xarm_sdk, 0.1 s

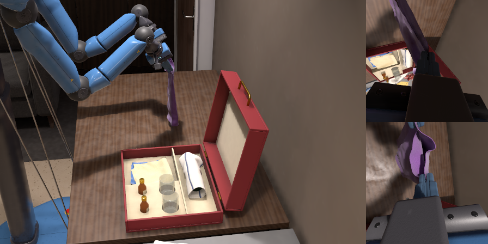R 600 31 325, 48 36 -80, 86 -1 51, 2. L 601 140 324, 46 -42 -78, 86 -1 51, 2. Base. Camera 365 -1736 1172, 14 84 -53, 99 -16 1
right.set_servo_cartesian([599.7, 31.5, 324.5, 147.6, -18.5, 100.8])
right.set_gripper_position(19)
left.set_servo_cartesian([600.8, 139.5, 324.3, 146.8, 20.8, 76.5])
left.set_gripper_position(18)
base.move(0.0, 0.0, 0.0)

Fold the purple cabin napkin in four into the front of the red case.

right.set_servo_cartesian([610.4, 46.2, 317.2, 147.8, -18.7, 100.7])
right.set_gripper_position(0)
left.set_servo_cartesian([611.5, 154.2, 317.0, 147.5, 20.6, 76.8])
left.set_gripper_position(0)
base.move(-0.2, 0.0, 0.0)
